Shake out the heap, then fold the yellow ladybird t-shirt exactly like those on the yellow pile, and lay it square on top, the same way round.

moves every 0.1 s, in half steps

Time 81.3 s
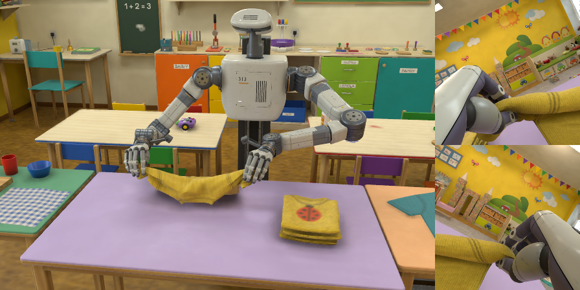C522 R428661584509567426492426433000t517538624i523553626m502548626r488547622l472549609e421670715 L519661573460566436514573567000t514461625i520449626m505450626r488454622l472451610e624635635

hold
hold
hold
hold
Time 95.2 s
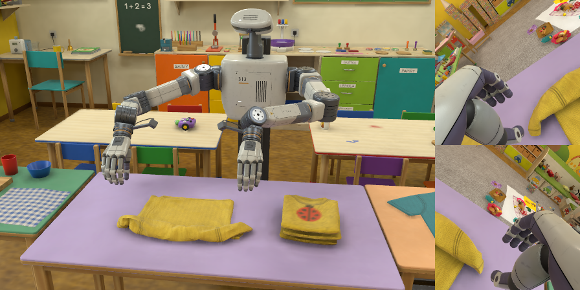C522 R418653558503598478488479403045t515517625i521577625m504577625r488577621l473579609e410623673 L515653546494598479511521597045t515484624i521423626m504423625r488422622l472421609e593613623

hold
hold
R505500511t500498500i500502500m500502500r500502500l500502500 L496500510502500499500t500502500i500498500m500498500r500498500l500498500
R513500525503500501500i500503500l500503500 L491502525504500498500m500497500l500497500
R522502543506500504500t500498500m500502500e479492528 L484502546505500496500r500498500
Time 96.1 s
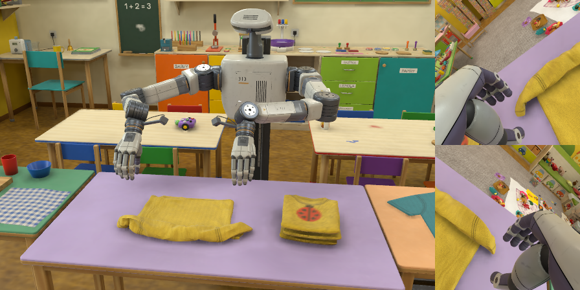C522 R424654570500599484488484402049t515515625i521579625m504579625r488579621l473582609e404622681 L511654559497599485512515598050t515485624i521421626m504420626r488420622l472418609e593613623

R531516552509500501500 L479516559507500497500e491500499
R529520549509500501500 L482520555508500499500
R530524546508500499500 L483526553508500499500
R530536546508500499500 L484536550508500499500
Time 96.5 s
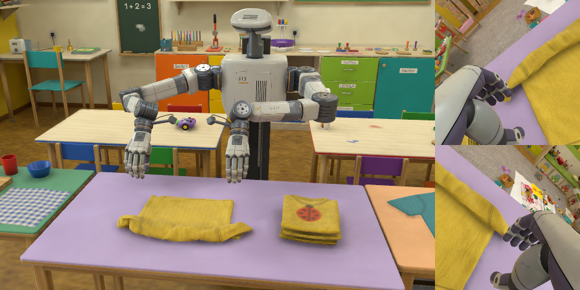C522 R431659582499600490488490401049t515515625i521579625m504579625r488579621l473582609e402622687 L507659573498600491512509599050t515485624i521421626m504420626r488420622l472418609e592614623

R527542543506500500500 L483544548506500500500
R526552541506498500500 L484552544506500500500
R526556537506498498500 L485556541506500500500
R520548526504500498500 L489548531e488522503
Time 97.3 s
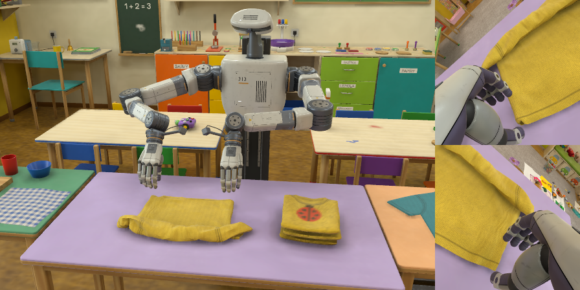C522 R439673593500600496488496401049t515515625i521579625m504579625r488579621l473582609e400626692 L503673585500600497512503599050t515485624i521421626m504420626r488420622l472418609e589621624

hold
hold
R500512500 L500512500
R500524500 L498524501
R502534499 L498536501
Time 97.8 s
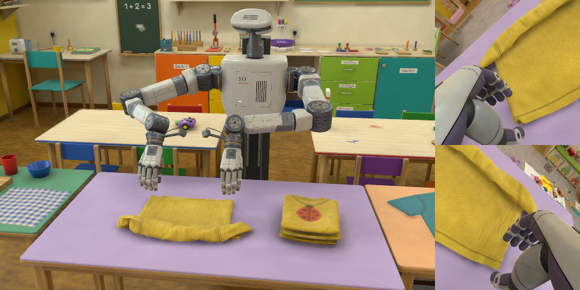C522 R439676593500600496488496401049t515515625i521579625m504579625r488579621l473582609e401627692 L502676585500600497512503599050t515485624i521421626m504420626r488420622l472418609e589622624

R501538497 L500538500
R502542499 L500540500
R502540499 L501540502
R500538500 L501538502
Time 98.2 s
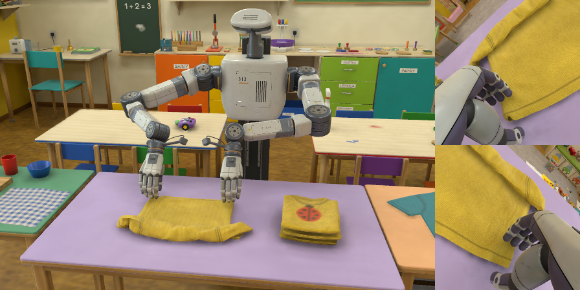C522 R439684592500600496488496401049t515515625i521579625m504579625r488579621l473582609e402630692 L503684585500600497512503599050t515485624i521421626m504420626r488420622l472418609e588627625

R500532500 L500532500
R503518501 L500518500
L500506500
hold
R500506500t501499500
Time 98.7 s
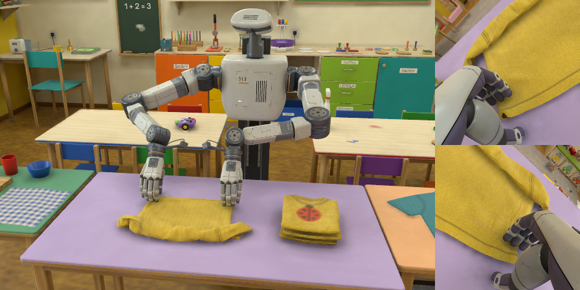C522 R439687592500600496488496401049t514515624i521579625m504579625r488579621l473582609e402631692 L503687585500600497512503599050t515485624i521421626m504420625r488420622l472418609e588629626

hold
Lm501500500
Rt501505500i500495500m500495500r500495500l500496500 Lt500494500i500505500m501505500r500505500l500506500
Lm500505500
Ri500495500m500495500r500495500l500496500 Li500505500m500505500r500505500l500506500
Rt501505500i500495500m500495500r500496500l500496500 Lt500496500i500506500m500505500r500505500l500506500
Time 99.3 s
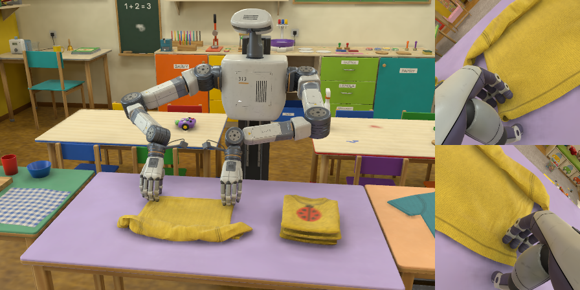C522 R439687592500600496488496401043t514516624i521575625m504575625r488574621l473578609e402631692 L503687585500600497512503599040t515480624i521426626m504425625r488425622l472424609e588629626

Ri500495500m500495500r500496500l500496500 Lt500497500i500506500m500505500r500505500l500506500
Rt501505500i500495500m500495500r500496500l500496500 Lt500496500i500506500m500505500r500505500l500506500
Rt501505500i500495500m500495500r500496500l500495500 Lt500496500i500506500m500505500r500505500l500505500
Rt500506500i500495500m500495500r500496500l500495500 Lt500496500i500506500m500505500r500505500l500505500
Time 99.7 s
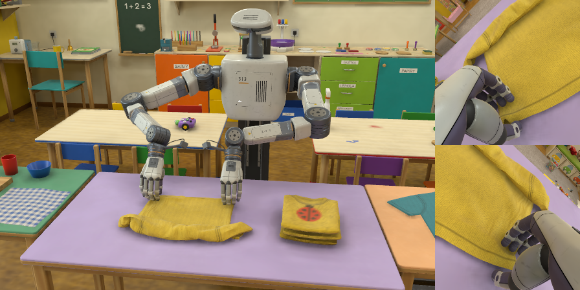C522 R439687592500600496488496401035t515518625i521569625m504569625r488569621l472572609e402631692 L503687585500600497512503599029t515476624i521433626m504431625r488432622l472432609e588629626

Rt500506500i500495500m500495500r500496500l500495500 Lt500496500i500506500m500505500r500505500l501505500
Rt500507500i500495500m500495500r500496500l500495500 Lt500496500i500507500m500505500r500505500l501505500
Rt500507500i500495500m500495500r500496500l500495500 Lt500496500i500507500m500505500r500505500l500505500
Rt500508500i500495500m500495500r500496500l500495500 Lt500495500i500507499m500505500r500505500l500504500
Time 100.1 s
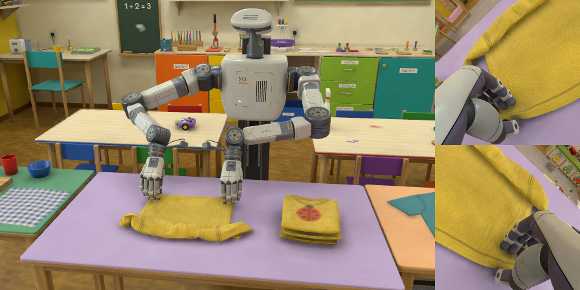C522 R440687592500600496488496401025t515522625i521562625m504562625r488564621l472566609e402631692 L503687585499600497512503599017t515471624i521440626m504438626r488438622l473438609e588629626

Rt500509499i500495500m500495500r500496500l500495500 Lt500495500i500508499m500505500r500505500l500504500
R497506499t501509499i500495500m500495500r500496500l500494500 Lt500495500i500507500m500505500r500505500l500505500
Rt501508499i500494500m500494500r500496500l500494500 Lt499495500i500506500m500506500r500505500l500505500
Rt500506500i500494500m500495500r500496500l500494500 Lt499495500i500507499m500506500r500506500l500505500
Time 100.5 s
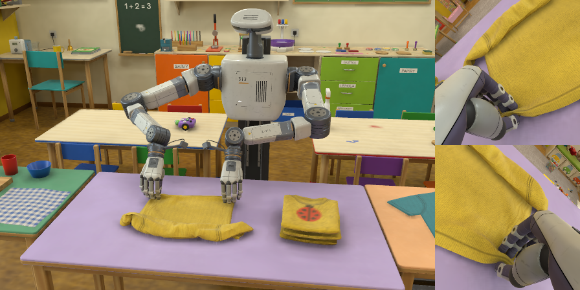C522 R439687592500600496488496401010t515531624i521556626m504556625r488559621l472559609e402631692 L503687585499600497512503599005t515466625i521447626m504444626r488444622l472444609e588629626

Rt500505500i500494500m500495500r500496500l500494500 Lt500494500i500506498m500506500r500506500l500505500
Rt500505500i500493499m500495500r500496500l500494500 Lt500493499m500506499r500506500l500505500
Rt500506500i500493498m500494500r500496500l501494500 Lt500497499m500507499r500505500l500504500
Rt500507499m500495499r500495500 Lt501487496i499507498m500504498
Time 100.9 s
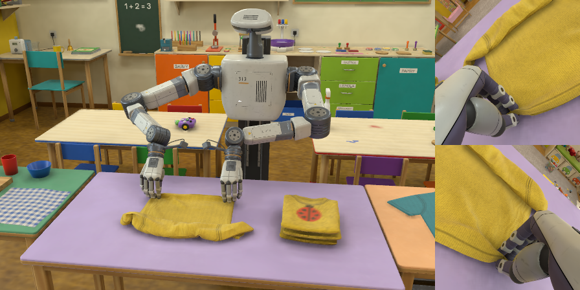C522 R439687592500600495488495401001t515534625i521551626m504550626r488554621l472551610e402631692 L503687585499600497512503599001t515465625i521449626m504449626r487452622l472450609e588629626

Rt500506499m500498499r500493500 Lt502476491i498513495m501506496
Rt501518494i499490496m500495497 Lt504466485i498518492m501508495
Rt503528488i498484493m501492496
Rt504533484i498481491m501491495 Li499518492
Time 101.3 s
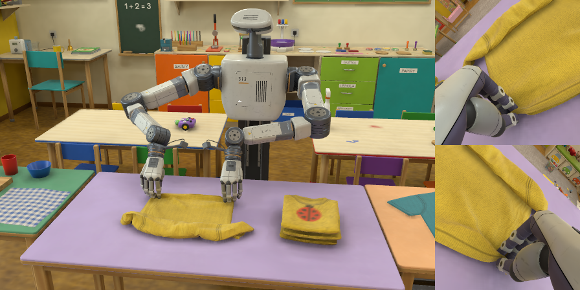C522 R439687592500600495488495401000t515537625i522550626m504549625r488547621l473549610e402631692 L503687585500600497512503599000t515464625i521449626m505449626r488453622l472451609e588629626

Rt504532485
hold
hold
Lt503466484m500509495
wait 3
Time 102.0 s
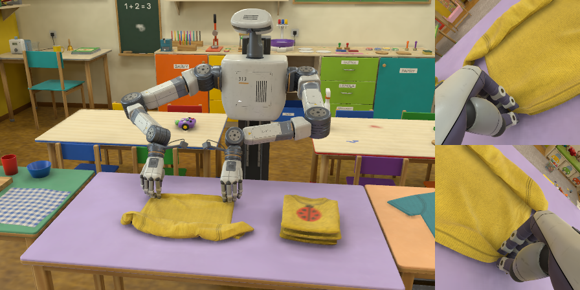C522 R439687592500600495488495401000t515537625i521551626m503549625r488547621l473549610e402631692 L503687585500600497512503599000t516464625i522450626m503450625r488453622l472451609e588629626

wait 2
R498502505 L502500504
R498500512 L501498508
R500496520e492486512 L502494516e507490497
R500490526 L504488524
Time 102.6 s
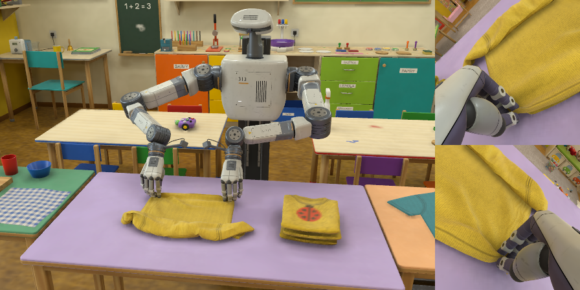C522 R439687594500600496488496401000t515537625i521551626m503549625r488547621l473549610e401630693 L503687587500600497512503599000t516464625i522450626m503450625r488453622l472451609e589629626

R500488530 L506488530
R504490535 L507492536
R503494538 L505496539
R505498537 L505498539
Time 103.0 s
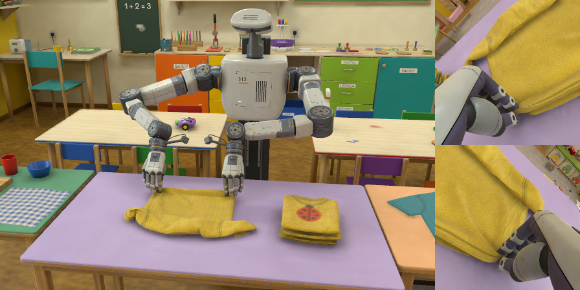C522 R440685601500600496488496401000t515537625i521551626m503549625r488547621l473549610e399627698 L504685594499600497512504599000t516464625i522450626m503450625r488453622l472451609e591628626

R504500540 L503500538
R505500539 L503500538
R505500539 L505500539
R505500539 L505500539e504500500
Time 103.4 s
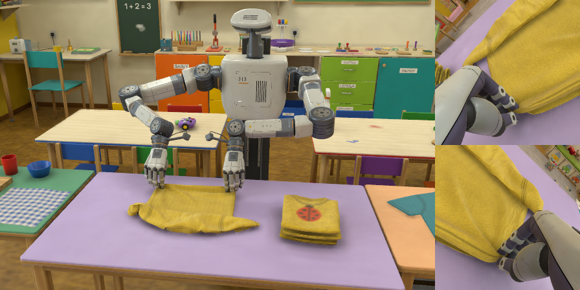C522 R441685609500600496488496401000t515537625i521551626m503549625r488547621l473549610e397625704 L505685602499600497512503599000t516464625i522450626m503450625r488453622l472451609e592629626

R504500540 L505502539e502498499
R504500540 L504500540
R504500542 L504500542
R506500541 L504500542
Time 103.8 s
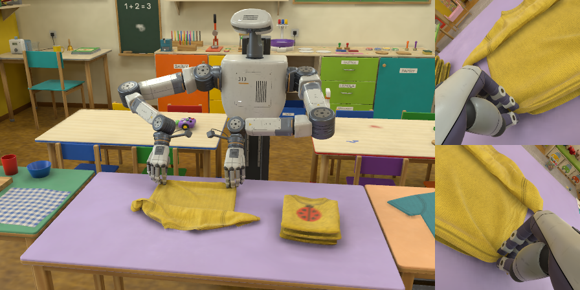C522 R442685617500600496488496401000t515537625i521551626m503549625r488547621l473549610e395622710 L506685610499600497512504599000t516464625i522450626m503450625r488453622l472451609e592630626

R505500539 L506502541
R505502539 L505502539
R504500542 L504500540
R504500542 L504500540
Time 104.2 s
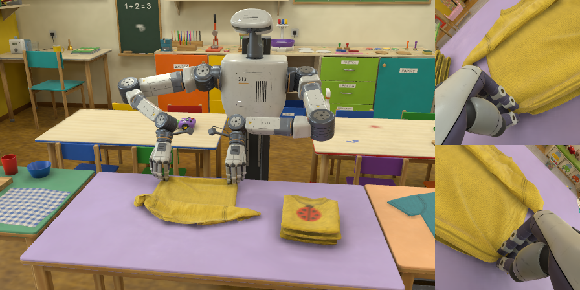C522 R443685625500600496488496401000t515537625i521551626m503549625r488547621l473549610e394619716 L507685618499600497512503599000t516464625i522450626m503450625r488453622l472451609e592632627

R505500537 L503500538e494502500
R504500531 L503500533e494500500
R503500523 L504500524
R501502517 L502500516
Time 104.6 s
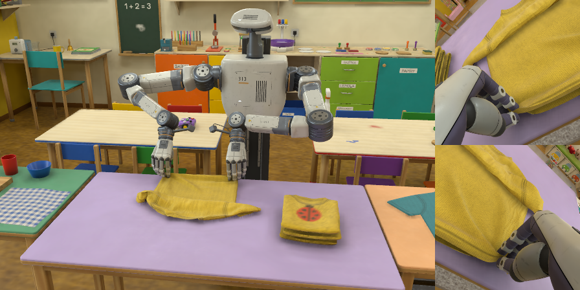C522 R443685632500600496488496401000t515537625i521551626m503549625r488547621l473549610e393616720 L508685624499600497512503599000t516464625i522450626m503450625r488453622l472451609e591632627

hold
L499500503
R500500500
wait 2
Rt504529486i499483492m502493496r500501500l499501500 Lt503469486i497517492m501507496r500499500l500499500
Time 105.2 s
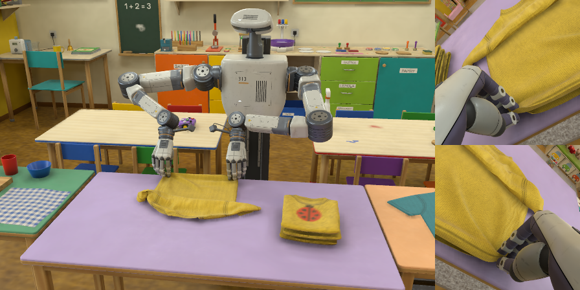C522 R444685633500600496488496401000t515537625i521551626m503549625r488547621l473549610e393615721 L508685626500600497512503599000t516464625i522450626m503450625r488453622l472451609e591633627

Rt502515494i500496498m501503499r499508501l499505500 Lt501483493i498504497m501498498r499491501l498494501
Rt501494499i501512500m500516500r499516501l498519501 Lt500505499i499488500m501487500r499480500l499484501
Rt500484500i501518500m500520500r499526502l499520501 Lt500516500i500482500m501483501r499479500l500477500
Rt500481501i500517500m500516500r501518500l501517499 Lt500519501i500483500m501486500r501485499l502483499
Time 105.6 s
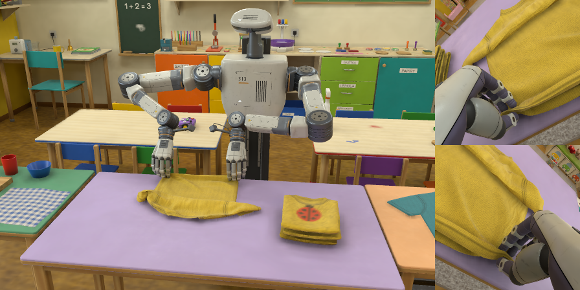C522 R444685633500600496488496401006t515537623i521557626m504559625r487559622l471561610e393615721 L508685626500600497512503599006t515463624i521443626m504441625r487439622l471440610e591633627

Rt500488500i500512499m500509500r501508499 Lt500512500i500488499m500490500r501492499
Rt500496500i500504499r501501498l501505499 Lt500504500i500496500l501497500
Ri500501500r500500499 Li500499500l500498500
Rt500501500 Ll500499500
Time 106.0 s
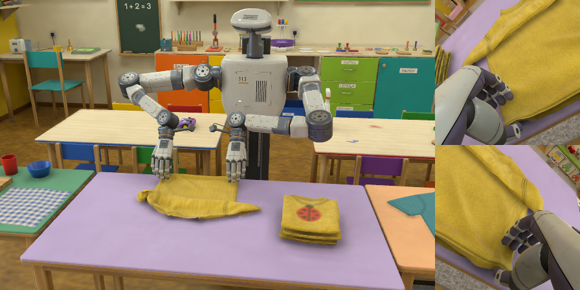C522 R444685633500600496488496401035t515522624i521572626m504572625r487572621l472574609e393615721 L508685626500600497512503599036t515479625i521428625m504428625r487428621l472426609e591633627

Rt500501500 Lt500499500
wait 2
R500490500t500492500i500508500m500507500r500508500l500507500 L500490500t500507500i500492500m500492500r500492500l500492500
R500478500 L502480499
R498464496t500494500i500506500 L501464497
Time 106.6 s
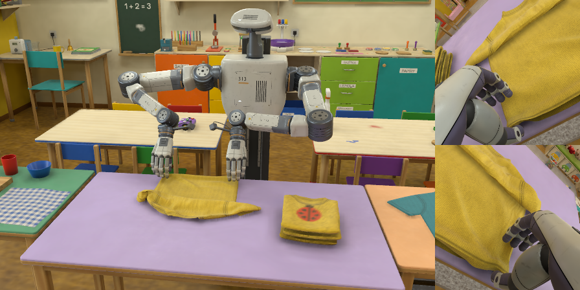C522 R443682633500600496488496401048t515515624i521579626m504578625r487579621l472581609e393614721 L508682626500600497512503599048t515484625i521421625m504421625r487421621l472419609e591632627

R500454494l500502500 L501454493
R498448486 L498448486
R497450477 L496450476498500501500e507468491
R494452466499500498500 L495450461499500503500e511466491
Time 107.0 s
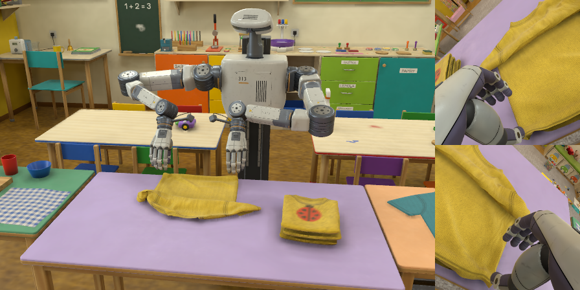C522 R443672630500600496488496401050t515514624i521579626m504579625r487580621l472582609e393613721 L508672622499600496512504599050t515485625i521420625m504420625r487420621l472418609e591627625

R494454455497500497500 L494452448498500505500e512466493
R494456444496500495500 L495456437498500505500
R493460438496500495500 L494462429498500505500
R492470434498500494500 L492470425499500507500
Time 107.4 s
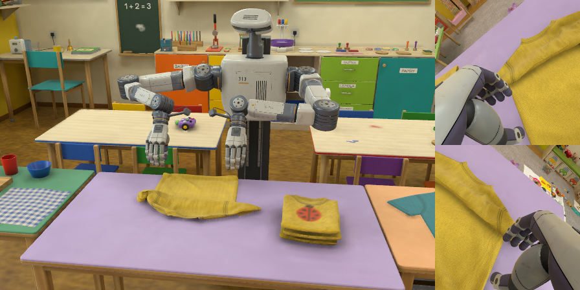C522 R442663618504600493488494401050t515514624i521579626m504579625r487580621l472582609e394615715 L506663609496600495512505599050t515485625i521420625m504420625r487420621l472418609e594621624

R491478432496500495500 L492476425499502507500
R492486434496500495500e509514455 L493486427498500505500e507484497
R493494438496500495500 L492492430498500505500
R493498438 L491498432498500505500
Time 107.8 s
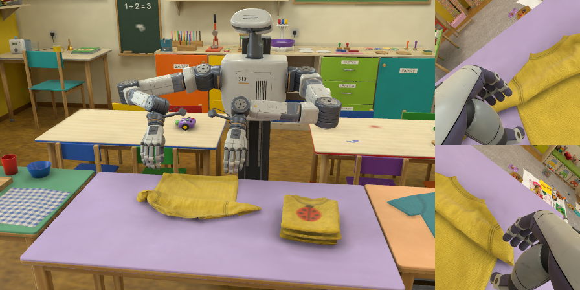C522 R440661605507599491488492401050t515514624i521579626m504579625r487580621l472582609e395619705 L504660594492599494512507599050t515485625i521420625m504420625r487420621l472418609e595619624

R495502437498500496500 L489502433498500505500
R497504436498500496500 L488504431
R497506436 L487506432497500503500
R496510434497500497500 L487510432
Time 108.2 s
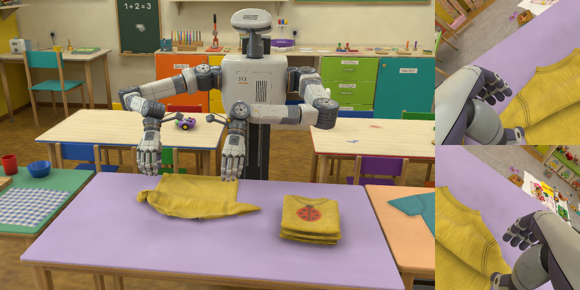C522 R440662592509599491488492401050t515514624i521579626m504579625r487580621l472582609e399623695 L502661580489599493512508599050t515485625i521420625m504420625r487420621l472418609e593619624

R496512434 L487514432498500505500e480500500
R499516440 L486516436
R500516448499500498500 L488514446
R499514461 L490514461
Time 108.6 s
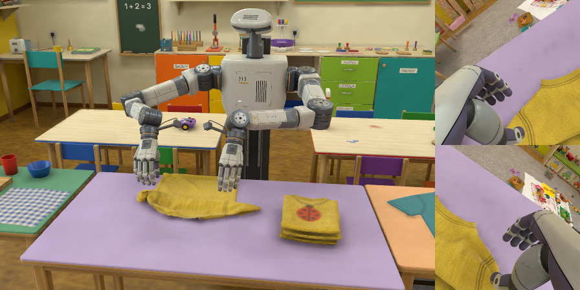C522 R439665580511599490488492401050t515514624i521579626m504579625r487580621l472582609e403627686 L499664568488599493512508599050t515485625i521420625m504420625r487420621l472418609e588620624

R500510474 L493510473499500503500
R501506487 L496506486
R500502496498500501500
hold
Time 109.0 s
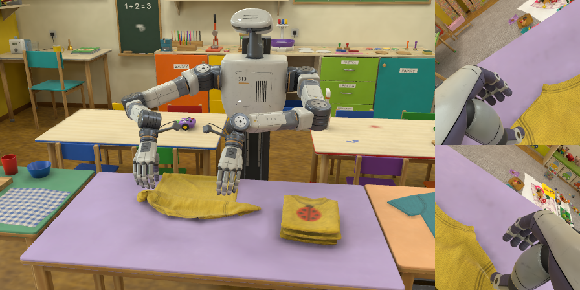C522 R440666577511599489488491401050t515514624i521579626m504579625r487580621l472582609e405628683 L498666565487599493512509599050t515485625i521420625m504420625r487420621l472418609e586621624

hold
L500500500
R501504497t500504500i500498500m500499500r500496500l500496500 L499504498t500495500i500501500m500501500r500504500l500504500
R501512493503504501500t501513498i500493499m500497499 L499512492502500499500t500487498i500506499m500503499
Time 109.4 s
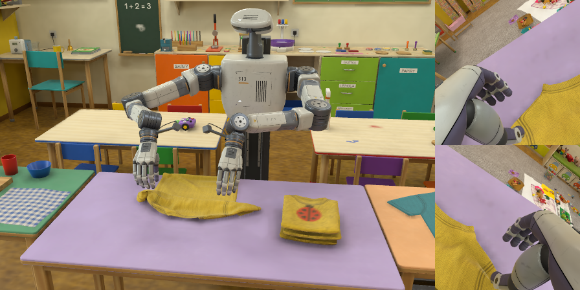C522 R440666577511599489488491401047t515516624i521578626m504579625r487578621l472580609e405628683 L498666565487599493512509599046t515483624i521421625m504421625r487422621l472420609e586621624

R504522488504506500500t500505500i500497500m500499500 L495522489506498498500t500495500i500502500m500501500
R506532482506510500500t501513498i500493499m500495500e515504474 L494532485507496497500t501489498i500506499m500504499
R505540481509510501500t499496501i500501500m500498501 L494540485507496497500t500505501i500501501m500503501
R505540481507510501500 L496542484506498498500m500502500
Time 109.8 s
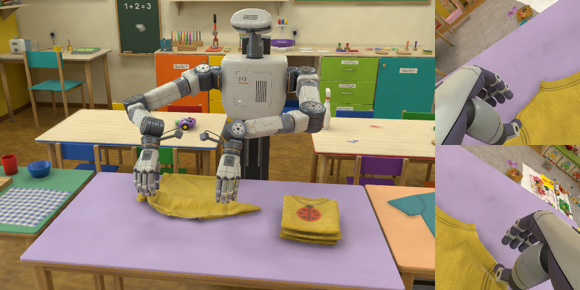C522 R440673574510599494482496402035t515524624i521574625m504575625r487576621l472578609e408629679 L497673563489599498510503599036t516477624i521426625m504425625r487424621l472422609e581623625

R503542486504508500500 L496542486504498498500
R502544490504508500500 L496542491504498498500
R501544493504506498500 L497544493504496498500
R501544493502506499500 L497544493
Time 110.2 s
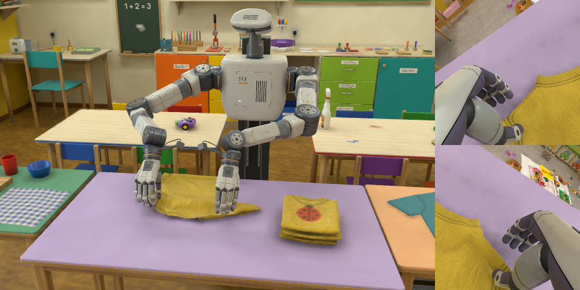C522 R441682572510599496477499403041t515519624i521575625m504575626r487576621l472578609e411633676 L497681560490599500508501600041t515481625i521425626m504425625r487424621l472422609e577627626

R500540494502504499500 L498540496502498499500
R501534497 L501532497e493508505
R500520500500502500500 L499520498501498502500
hold
